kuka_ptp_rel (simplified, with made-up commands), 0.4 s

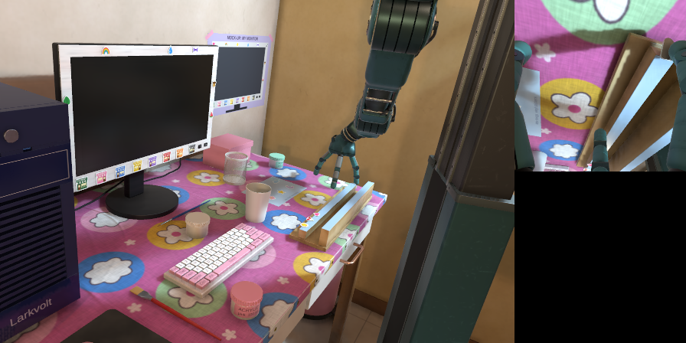R joints 95 43 41 38 -71 114, 105 -528 52, 4 11 -99, -82 57 3, 148, tips 0 -84 152, 73 42 153, -73 42 153. Torso joints 688. Base. Camera 188 798 548, 14 -92 -36, -98 -19 11

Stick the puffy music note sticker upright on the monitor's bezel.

PTP_REL {A1 0.02, A2 0.59, A3 -2.21, A4 0.35, A5 1.27, A6 -1.07}
